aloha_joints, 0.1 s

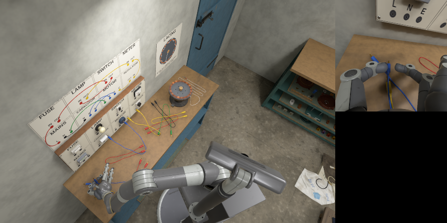R joints -79 70 1 88 90 -59 70, 384 631 867, 80 29 -53, 43 -89 16, 16, tips 0 -21 158, 30 124 157, 0 19 160, -30 122 159. Torso joints 884. Base. Camera -116 444 2381, 46 -26 -85, -39 -92 7
[-1.377, 1.226, 0.014, 1.535, 1.568, -1.023, 1.216, 0.11, 0.000, -0.021, 0.158, 0.030, 0.124, 0.157, 0.000, 0.019, 0.160, -0.030, 0.122, 0.159, 0.884, 0.000, 0.000, 0.000]

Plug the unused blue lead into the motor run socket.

[-1.370, 1.261, 0.010, 1.499, 1.555, -1.015, 1.217, 0.11, 0.000, -0.021, 0.157, 0.030, 0.124, 0.157, 0.000, 0.019, 0.160, -0.030, 0.125, 0.156, 0.884, 0.000, 0.000, 0.000]
